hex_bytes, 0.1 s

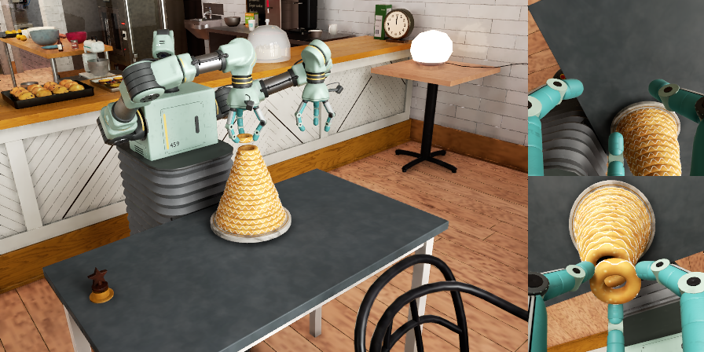R -73 459 1369, -1 100 0, -97 -1 25, 48, tips 0 -33 146, 27 15 146, -28 15 146. L 159 499 1577, 0 100 0, 78 0 -63, 76, tips 0 46 146, 40 -23 147, -39 -23 146. Base. Camera 759, -1 40 92, 100 3 0

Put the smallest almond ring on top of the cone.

7F77F283F800800800C43800800800800800800800800800800800800800800800783800800800800800800800800800800800800
